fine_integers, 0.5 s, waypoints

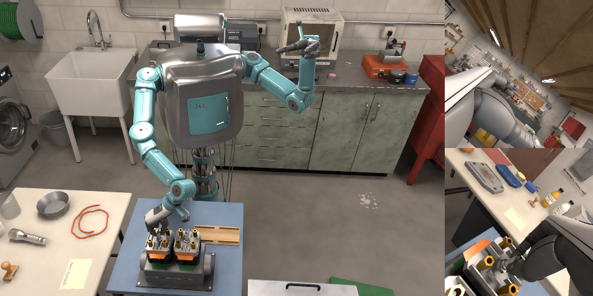R 570 -356 996, 0 -1 -100, -22 -98 1, 0, tips 13 35 125, 16 57 126, 7 44 69. L 512 151 1592, 27 -96 5, -92 -28 -27, 96, tips 15 12 123, 21 -106 124, 4 -106 125. Base. Camera 1383 -418 2015, -73 28 -62, 36 93 0
56971,-35643,99646,31170,-3434,-29,30,1343,3536,12459,1589,5700,12555,681,4433,6910,51151,15137,159213,12603,-12532,16327,9600,1515,1194,12311,2122,-10561,12426,409,-10615,12531,0,0,0

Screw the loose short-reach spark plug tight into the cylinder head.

57021,-35632,99657,31173,-3443,-25,308,556,3467,12455,2481,5891,12549,680,4426,6824,51195,15170,159187,12604,-12529,16326,9600,1513,1192,12312,2123,-10560,12426,409,-10613,12531,-9,5,1
